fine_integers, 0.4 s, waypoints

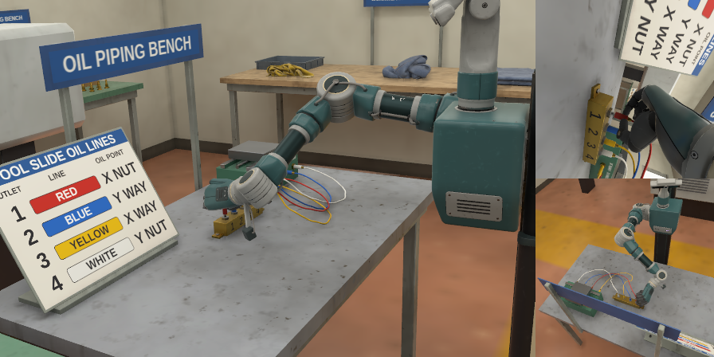R 660 -22 67, 32 -83 -47, 94 35 1, 1, tips 18 35 106, 19 56 108, 7 44 65, -10 42 58, -21 41 53. Base. Camera -113 1278 619, 42 -85 -31, -90 -43 -5
66048,-2207,6748,12216,17556,-7224,71,1758,3462,10623,1899,5635,10779,657,4430,6492,-974,4226,5823,-2120,4095,5303,0,0,0

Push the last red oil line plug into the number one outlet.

66004,-2223,6513,12209,17572,-7231,0,1834,3966,10417,1899,5137,10578,657,4427,6418,-983,4223,5808,-2120,4095,5203,-3,-1,-1
